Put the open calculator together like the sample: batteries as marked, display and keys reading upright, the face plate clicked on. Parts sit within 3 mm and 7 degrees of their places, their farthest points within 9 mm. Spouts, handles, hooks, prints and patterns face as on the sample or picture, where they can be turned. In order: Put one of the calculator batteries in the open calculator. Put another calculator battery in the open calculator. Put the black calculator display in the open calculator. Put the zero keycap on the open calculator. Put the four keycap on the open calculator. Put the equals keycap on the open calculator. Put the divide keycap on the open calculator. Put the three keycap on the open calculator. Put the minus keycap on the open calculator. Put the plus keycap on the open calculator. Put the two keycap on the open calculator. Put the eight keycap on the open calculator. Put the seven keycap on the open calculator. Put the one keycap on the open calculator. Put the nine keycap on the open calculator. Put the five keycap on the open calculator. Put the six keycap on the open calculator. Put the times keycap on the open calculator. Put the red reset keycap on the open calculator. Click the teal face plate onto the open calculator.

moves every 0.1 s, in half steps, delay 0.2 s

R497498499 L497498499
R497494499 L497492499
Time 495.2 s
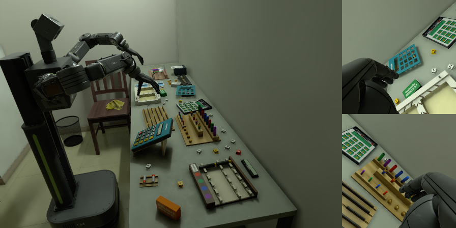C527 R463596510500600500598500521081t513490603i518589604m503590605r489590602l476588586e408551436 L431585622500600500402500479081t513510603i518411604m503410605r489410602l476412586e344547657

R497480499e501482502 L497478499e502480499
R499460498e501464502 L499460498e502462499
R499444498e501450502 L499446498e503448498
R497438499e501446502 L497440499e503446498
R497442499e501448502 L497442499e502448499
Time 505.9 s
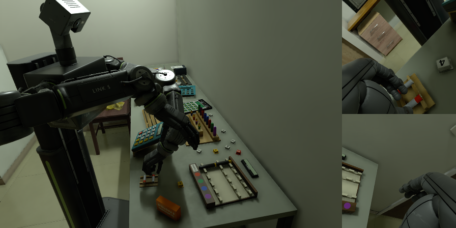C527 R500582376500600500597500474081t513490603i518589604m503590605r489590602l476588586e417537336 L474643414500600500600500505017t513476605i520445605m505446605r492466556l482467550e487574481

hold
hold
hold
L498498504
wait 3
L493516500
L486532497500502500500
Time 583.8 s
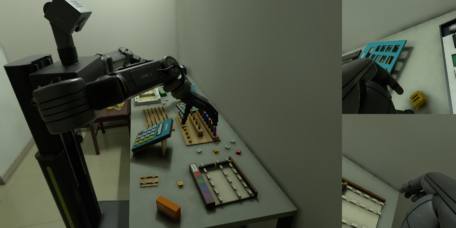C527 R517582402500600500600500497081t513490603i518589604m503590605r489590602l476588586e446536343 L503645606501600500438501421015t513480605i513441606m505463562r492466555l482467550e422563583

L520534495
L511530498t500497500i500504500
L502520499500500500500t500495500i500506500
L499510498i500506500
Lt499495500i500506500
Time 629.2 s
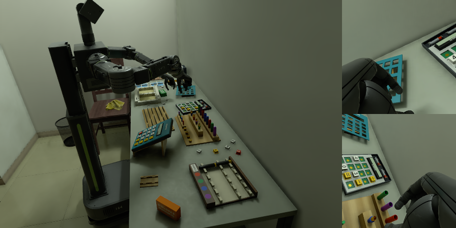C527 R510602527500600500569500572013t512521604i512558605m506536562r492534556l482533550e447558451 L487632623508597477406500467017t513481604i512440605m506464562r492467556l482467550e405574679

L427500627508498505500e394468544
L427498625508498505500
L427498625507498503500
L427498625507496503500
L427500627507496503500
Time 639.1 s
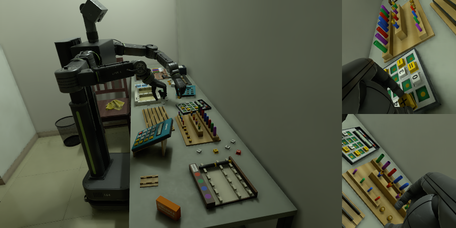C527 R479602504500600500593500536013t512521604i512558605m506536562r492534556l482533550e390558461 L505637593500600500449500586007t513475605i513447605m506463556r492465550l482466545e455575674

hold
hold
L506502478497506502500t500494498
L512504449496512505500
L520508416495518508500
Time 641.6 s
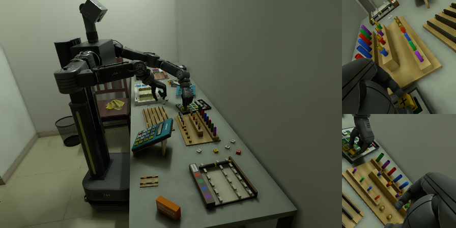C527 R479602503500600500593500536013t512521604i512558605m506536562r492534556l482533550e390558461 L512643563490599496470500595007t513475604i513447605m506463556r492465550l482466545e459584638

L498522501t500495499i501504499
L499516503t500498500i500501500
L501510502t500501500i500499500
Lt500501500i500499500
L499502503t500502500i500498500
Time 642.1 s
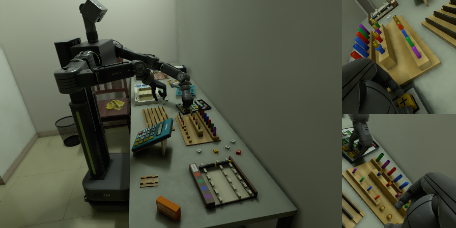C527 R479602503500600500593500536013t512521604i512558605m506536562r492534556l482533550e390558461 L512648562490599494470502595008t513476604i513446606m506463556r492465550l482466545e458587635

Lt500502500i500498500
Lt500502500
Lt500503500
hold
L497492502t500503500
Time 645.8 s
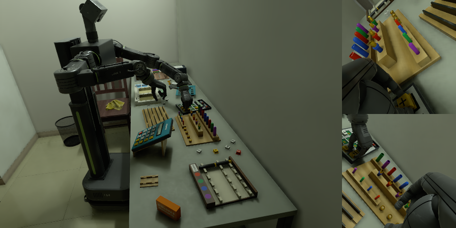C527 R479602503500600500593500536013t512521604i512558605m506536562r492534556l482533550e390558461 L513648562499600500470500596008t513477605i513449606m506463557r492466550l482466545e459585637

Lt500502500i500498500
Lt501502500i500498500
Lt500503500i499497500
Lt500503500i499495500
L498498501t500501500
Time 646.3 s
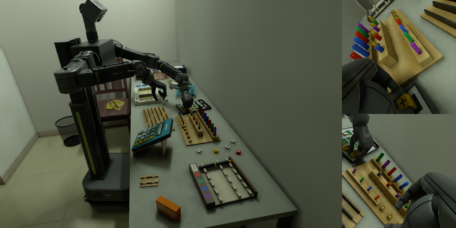C527 R479602503500600500593500536013t512521604i512558605m506536562r492534556l482533550e390558461 L513648562500600500470500596012t513480605i513447606m506463558r492466551l482467546e459585636

Li500495500
hold
Lt500499500m500500502r500500502l500500501
L497486502t500498500i500501500r500500503l500500503
L496474505
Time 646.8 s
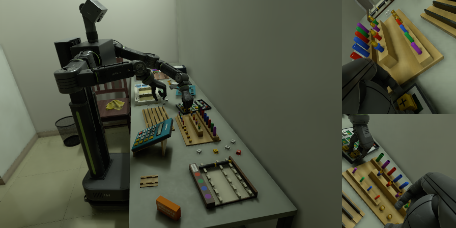C527 R479602503500600500593500536013t512521604i512558605m506536562r492534556l482533550e390558461 L514648561500600500470500596016t513481605i513441606m506463558r492466551l482467546e459585636

L489466516m500500502r499500502l500500503
L480466528499498498500r499500502
L479476527
L485486518500498500500m499500502r500500501
hold
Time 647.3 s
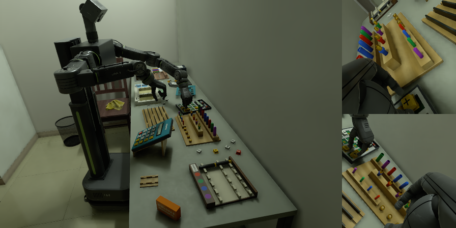C527 R479602503500600500593500536013t512521604i512558605m506536562r492534556l482533550e390558461 L511642565501600500470501595013t513479605i513442606m506464561r491466555l482467550e460582644

Lm500500501
hold
L498498501
L504500495500502500500
L513506483500506500500
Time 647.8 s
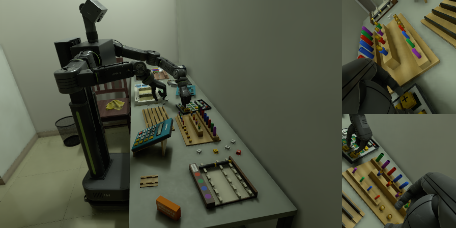C527 R479602503500600500593500536013t512521604i512558605m506536562r492534556l482533550e390558461 L511642565500600500469500595013t513479605i513442606m506464562r491466556l482467550e460582645

L515512477
L509518483
L503520493499502498500
L500522500
L499520503
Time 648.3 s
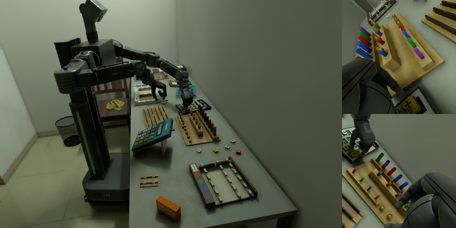C527 R479602503500600500593500536013t512521604i512558605m506536562r492534556l482533550e390558461 L513645562500600500472500596013t513479605i513442606m506464562r491466556l482467550e459584638

L497514502
Lt500494500i500507500
L497502502
L498502504t500494500i501507500
Lt500497499i501504499
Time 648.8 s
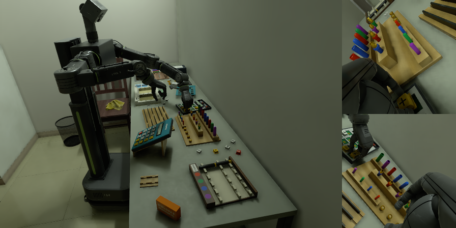C527 R479602503500600500593500536013t512521604i512558605m506536562r492534556l482533550e390558461 L513648562500600500472500596008t513476605i512446606m506464562r491466556l482467550e458586636

Lt500492497i501509497m500500498r500500498l501500499
Lm500500497l501500498
Lt500491498r500500497
Lt501492498i501508498m500500497l500500498
L498494501m500500497r500500498l500500498
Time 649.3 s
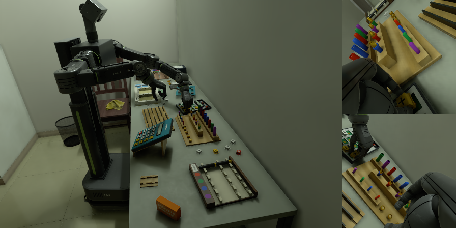C527 R479602503500600500593500536013t512521604i512558605m506536562r492534556l482533550e390558461 L513648562500600500472500596007t512475604i513448606m506463560r492466554l482467548e458586636

L497476502499498503500
L496460505498498508500m500500498r500499498l500500498e510476506
L493464509495496515500
L490482511493494520500
hold
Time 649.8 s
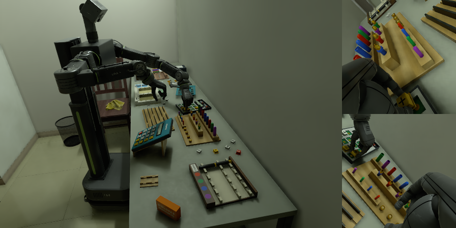C527 R479602503500600500593500536013t512521604i512558605m506536562r492534556l482533550e390558461 L513643562495600498471500596007t513475605i513447606m506463556r492466551l482467545e460583638

L493500504496498509500
hold
hold
hold
L497510502498502501500
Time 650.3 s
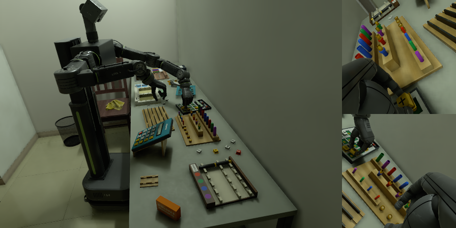C527 R479602503500600500593500536013t512521604i512558605m506536562r492534556l482533550e390558461 L512643563489599496469500595007t513475605i513447606m506463556r492466550l482467545e459584638

L497520502
L496526500
L497524502t501494499i501506499r500499499l500499500
L499516503t500498500i500502500r500500499l500499500
L502510503t500501500i500499500r500501500l500501500
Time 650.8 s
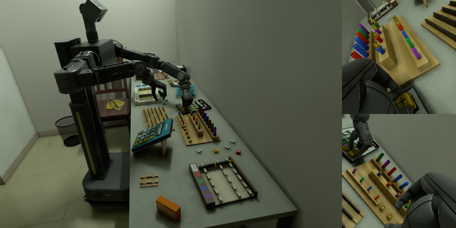C527 R479602503500600500593500536013t512521604i512558605m506536562r492534556l482533550e390558461 L512648563489599495470501595007t513475605i513447606m506463556r492465550l482466545e458586636

Lt500501500r500501501l500501500
Lt500502500i500498500
Lt500503500i500497500
Lt499505500i499496500
Lt499505500i499495500
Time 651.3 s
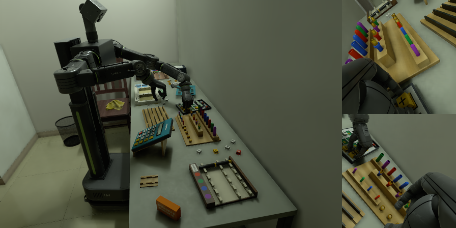C527 R479602503500600500593500536013t512521604i512558605m506536562r492534556l482533550e390558461 L512648563489599496470501595010t513477605i513446606m506463556r492466551l482467545e458586634

Lt499505500
R498498504t500498500i500502500 L498500504t499505500i500496500
R496508525503498501500 L496476509499498498500t499506500
R496520551504494502500 L494446517499494498500i500496499
R493534586507492503500 L487426549501486497500i500499500
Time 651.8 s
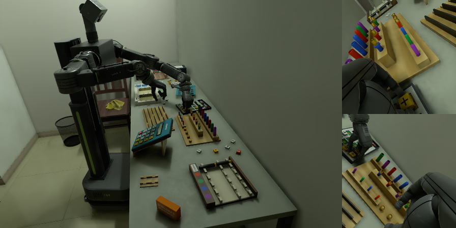C527 R479602504500600501593499536015t512520604i513559605m506536562r492534556l482533550e390558461 L512648563489599495470501595014t513479604i512441606m506463556r492466551l482467545e458586635

R490542608507492503500 L478424585501478497500t500499500m500500502r500500501l501500501e509448629
R489548623508492502500 L469434616501474497500t500496500i500502500m500500504r500500503e497444651
R488550625509490504500 L463442629501472497500i500502500m500500505r500500504
R489550627509490504500 L461446635502472499500t500497500i500502500m500500502l500500501
R488552625509490504500 L463448634502472499500m500500502l500500501
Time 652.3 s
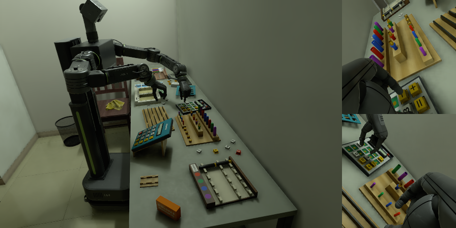C527 R477611526498600505591500542016t512519604i513560605m506536562r492534556l482533550e402560463 L509634580493600495456502590015t512480604i512441605m506464560r492466553l482467546e459576662

R489552627509492504500e593522543 L464448635503474498500r500500501l500500501
R488552628508492505500 L464450635503474498500m499500502l500500501
R488552628507490503500 L464450635504474500500l500500501
R488552625507490503500 L464450635504472500500l500500501e420464601
R488552625509490504500 L464448635504472500500l500500501e415464592
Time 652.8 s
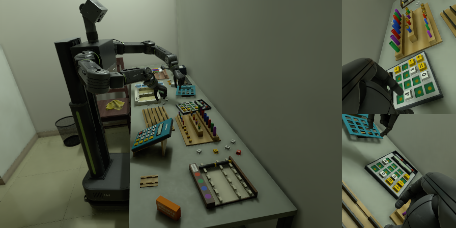C527 R476623553493599511588501548016t512519604i513560605m506536562r492534556l482533550e421565472 L501623608496600495439502579014t513479604i513442606m505464562r492466555l482467548e447568689

R490552624509492504500 L464448635503472498500l500500501e408468585
R488552625509492504500 L466450634503472498500l500500501e405474575
R490552624508492505500 L466450634503472498500l500500501
R491550622508492505500 L466450634504472500500
R491548615507492503500e547550591 L465450633504472500500l501500501
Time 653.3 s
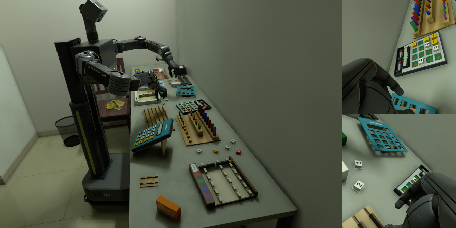C527 R474634580489598516584501554016t512519604i513560605m506536562r492534556l482533550e438576489 L495612636499600497424501565014t513479604i513442606m505464562r492466555l482467549e427561708

R492548593508490502500e533542576 L467452624504472500500
R493548567508490502500 L470456613504474500500
R495538535507494503500 L478468580504480500500
R499520514 L488480542
hold
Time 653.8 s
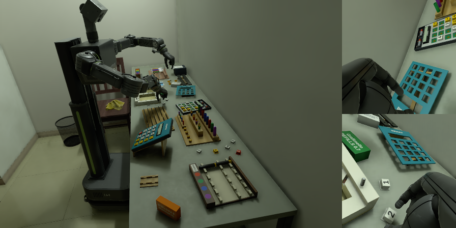C527 R472644599485597520580501559016t512519604i513560605m506536562r492534556l482533550e445585504 L489603662500600499413501549014t513479604i513442606m505464562r492466555l482467550e407559716

hold
hold
hold
hold
hold
R500498496 L498498497
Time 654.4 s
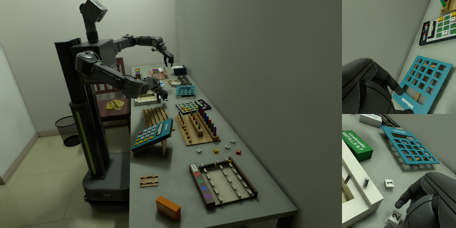C527 R472645599484597520580500559016t512519604i513560605m506536562r492534556l482533550e445585504 L488602664500600500412500548014t513479604i513442606m505464562r492466555l482467550e406559717

hold
L498498497
L498498497
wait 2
R510512501500502500500
R521526504500504500500
R520532502
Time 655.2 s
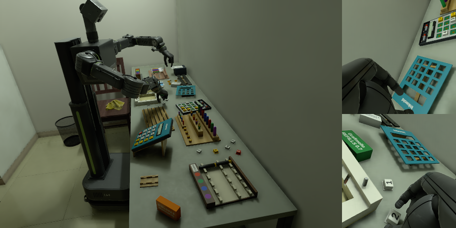C527 R473646599484597520581500559016t512519604i513560605m506536562r492534556l482533550e444585504 L488602663500600500412500548014t513479604i513442606m505464562r492466555l482467550e406559717

R512528500t500503500i500497500
R503520498t500505500i500495500
R499512498t500505500i500495500
Rt500505500i500495500
Rt500504500i500495500
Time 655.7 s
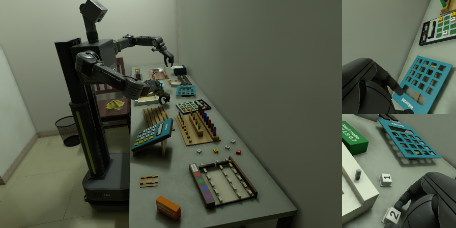C527 R476651600485597521581501558011t512523604i513556605m506536562r492534556l482533550e444588507 L488602663500600500412500548014t513479604i513442606m505464562r492466555l482467550e406559717

Rt501500500i500498500
Rt501504499i501495499r500500499l500500499
Rt501506498i501494498m500500498r500500497l500500498
Rt500508498i501493498m500500497
R502484496l500500498
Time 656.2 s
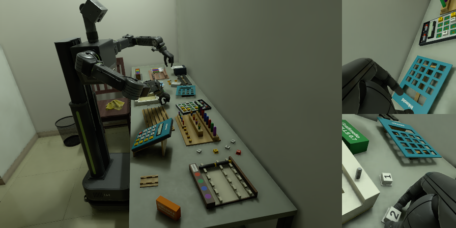C527 R476652600485597521582501558008t513524605i513553606m506536562r492534555l482533549e444589507 L488602663500600500412500548014t513479604i513442606m505464562r492466555l482467550e406559717

R509458492m500500497r500500498l500500498
R529432483m500500497r500500498
R556420469500502500500r500500498l500501498e516434484
R565430464500510500500e512442486
R556452469502526499500e506466490
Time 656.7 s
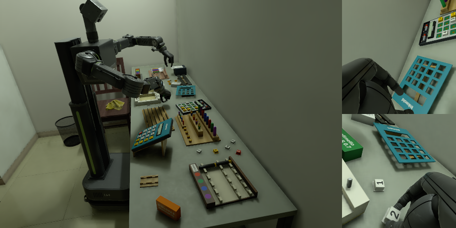C527 R480643597485597521582501558007t512525604i513553605m506537557r492534551l482533546e446582505 L488602663500600500412500548014t513479604i513442606m505464562r492466555l482467550e406559717

R540474477503538501500m500501499r499501499e498500497
R530486480503546501500e495514499
R528492481503548501500e495520503
R528496481503550501500e497520507
R529498483503550501500e499520510
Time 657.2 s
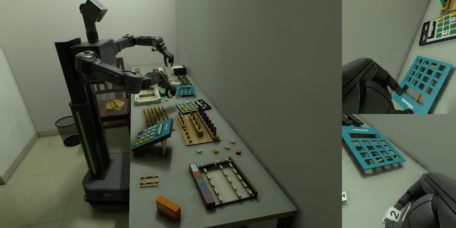C527 R490636592490596525594501535008t512525604i513553605m506537556r491534550l482534546e446580503 L488602663500600500412500548014t513479604i513442606m505464562r492466555l482467550e406559717

R529498483502548499500e501518513
R528498481502548499500e502516515
R526498482503548498500
R526500482503548498500
R526502482503548498500
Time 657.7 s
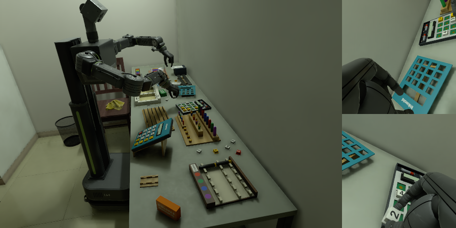C527 R497636589499596529600501500008t512525604i513553605m506537556r491534550l482534546e446584505 L488602663500600500412500548014t513479604i513442606m505464562r492466555l482467550e406559717

R529504483502548499500
R528504484502550499500
R526506485502550499500e512502532
R524506486502548496500e519484535
R523506484502548496500e524470537
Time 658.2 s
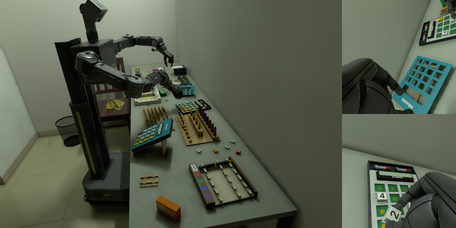C527 R504637585511595529593501464008t512525604i513553605m506537556r491534550l482534546e447587511 L488602663500600500412500548014t513479604i513442606m505464562r492466555l482467550e406559717

R521508485501548497500e525462539
R520508486502548499500e528460546
R519508489502548499500e528448551
R517508490503548498500e529440560
R515508491501548497500e525436566
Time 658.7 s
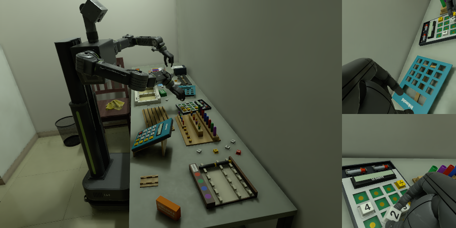C527 R509639583522594525575500434008t512525604i513553605m506537556r491534550l482534546e452580519 L488602663500600500412500548014t513479604i513442606m505464562r492466555l482467550e406559717

R511510491501550497500e521444574
R509512492501550497500e515454580
R504512495501550497500e508466577
R501512497501548497500e505472583
R499510498501540497500e501484569
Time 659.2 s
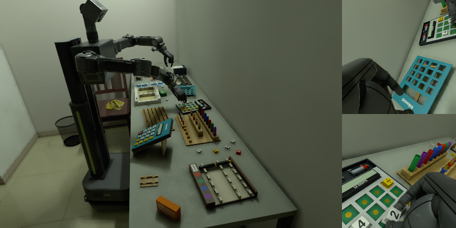C527 R512642581532593516544500410008t512525604i513553605m506537556r491534550l482534546e456568534 L488602663500600500412500548014t513479604i513442606m505464562r492466555l482467550e406559717

Re499490542
hold
hold
L498498497
hold
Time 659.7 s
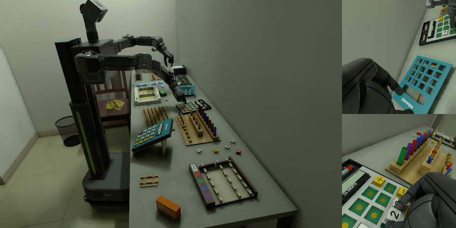C527 R513643581535593511531500405008t512525604i513553605m506537556r491534550l482534546e456566542 L488602663500600500412500548014t513479604i513442606m505464562r492466555l482467550e406559717

R497500499
R496508498500504500500
R497518495500506500500
R497524495
R498522497t501505499i501495499
R496516498t500502500i500498500
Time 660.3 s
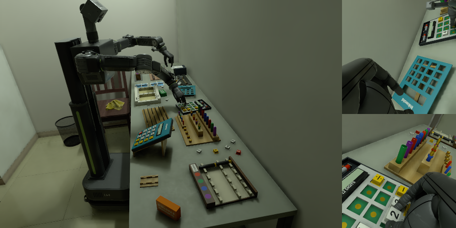C527 R512646580535593510529500404008t512525604i513553605m506537556r491534550l482534546e456568543 L488602663500600500412500548014t513479604i513442606m505464562r492466555l482467550e406559717

R495510499t500499500i500501500
R495504499t500499500i500501500
Rt500498500i500502500
Rt500497500i500502500
Ri500503500
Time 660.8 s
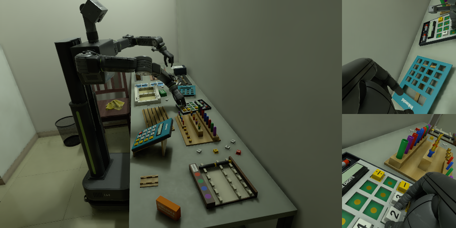C527 R512648580535593510528500404010t513524604i513555606m506537556r491534550l482534546e456570544 L488602663500600500412500548014t513479604i513442606m505464562r492466555l482467550e406559717

Rt499497500
Rt499497500
Rt499497500
Rt499497500i499502500
Rt499500500
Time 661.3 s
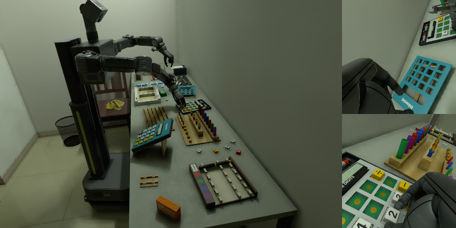C527 R512648580535593510528500404014t512520604i513557606m506537556r491534550l482534546e456570544 L488602663500600500412500548014t513479604i513442606m505464562r492466555l482467550e406559717

Rt500501500
hold
R496496498 L499500503500498500500t500502500i500498500
R497476495499492503500 L504510523500488500500
R496450489499484503500 L512524548500478500500
R489436469499470505500m500500502r500500502l500500501 L523538577500468500500
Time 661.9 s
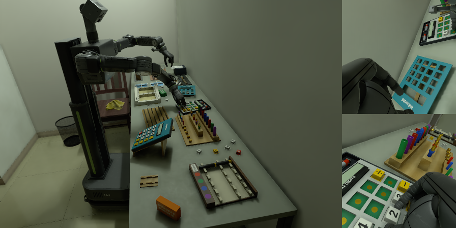C527 R512647580535593510529500404014t512521604i512558605m506537556r491534550l482534546e456569543 L489603664500600500411500546015t512480604i513441606m505464562r492466555l482467550e406559717

R479434449497462507500m500499504r500500503 L531546596500466500500
R472442429494454510500i500499500l500500502 L535550607500464500500
R468450419494452510500m499500504r500500503e483428389 L539552612502466499500
R465454414494452510500m499500502e474432390 L540554614502466499500
R462456413492452510500m500500502l500500501e466434395 L541554613502466499500
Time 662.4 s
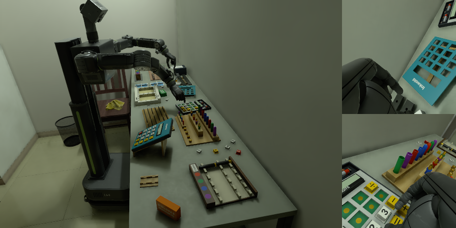C527 R508636572527595515551499414014t512521604i512558606m506536559r491534553l482534547e456555524 L495611682499600499404500526017t512481604i513440606m505464562r492466555l482467550e404561717

R462456413492452510500r500500501l500500501 L539556612502464499500
R462458413492450510500e446462386 L534554612502464499500
R463458415492450510500m500500501e436480380 L512558611502464499500
R463458415491452508500l501500501e425504374 L489562607502464499500
R462456416491452505500e414514379 L454564595503464498500
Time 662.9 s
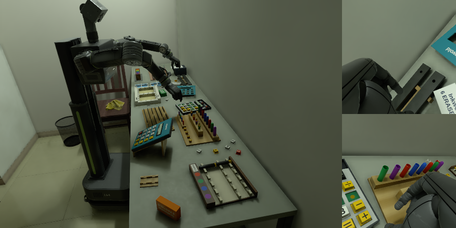C527 R501627554515597518578500438013t512521604i512557606m506536562r491534555l481534549e446544500 L503623706499600498400499501017t512481604i513440606m505464562r492466555l482467550e408563716

R462456416491452505500e408522387 L428564582503464498500
R462456416490450503500l500499501e400518399 L414560567502466499500
R463456415490452503500e401512415 L414556558500466500500
R463458415489452502500e398514426 L429554545500466500500
R464458416489452502500e396514434 L448552531500468500500
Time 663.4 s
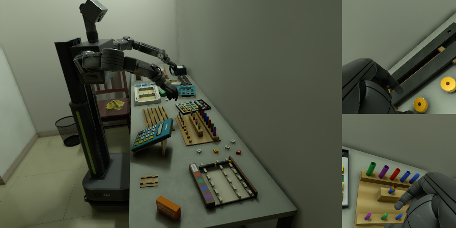C527 R492617535504599514596500473013t512521604i512557606m506536562r491534555l482533550e426547476 L490638726500600499404500473017t512481604i513440606m505464562r492466555l482467550e400563718

R464458416489450502500 L470534516502476499500
R463458415488450500500
R463460417488450500500 L496504500
R462460420487450498500 L497500499
R466462427487450498500
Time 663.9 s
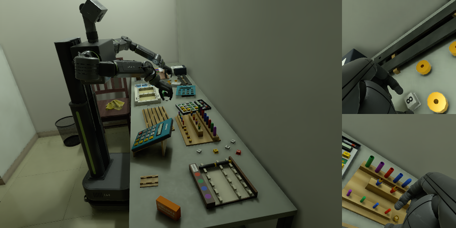C527 R485609518500600508600500505013t512521604i512557606m506536562r491534555l482533550e403550464 L484645730501600500409500459017t512481604i513440606m505464562r492466555l482467550e397563718

R471466436489454497500
R480478458492466498500
hold
R496496493
hold
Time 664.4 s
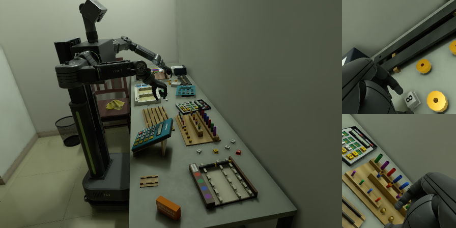C527 R479602505501600500593499536013t512521604i512557606m506536562r491534555l482533550e391554461 L484645730501600500409500458017t512481604i513440606m505464562r492466555l482467550e398563718

hold
hold
R497500499 L508510502
L516522507
L516530507
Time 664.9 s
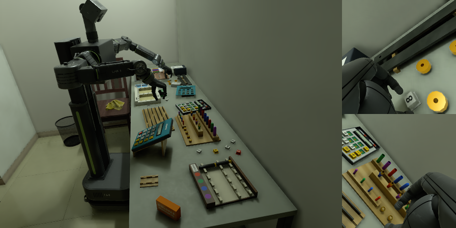C527 R479602505500600500593500537013t512521604i512557606m506536562r491534555l482533550e391554461 L484646730501600500409500458017t512481604i513440606m505464562r492466555l482467550e398563718

L509528504t500497500i500504500
L503520501t500495500i500506500
Li500506500
L497504499500500500500t500496500i500507500
Lt500496500i500507500
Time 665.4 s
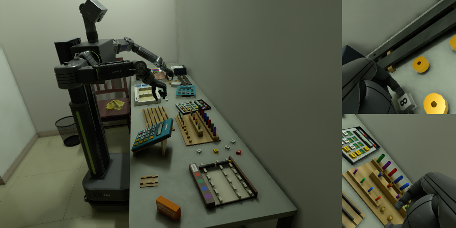C527 R479602505500600500593500537013t512521604i512557606m506536562r491534555l482533550e391554461 L486651731500600500409500459010t513477604i513446606m505464562r492466555l482467550e402566717

Lt500501500i500503499
Lt500495499i501506498m500500499r500500499l500500499
Lt501494498m500500497r500500497l500500498
Lt501491498i501506498
Ll500500498
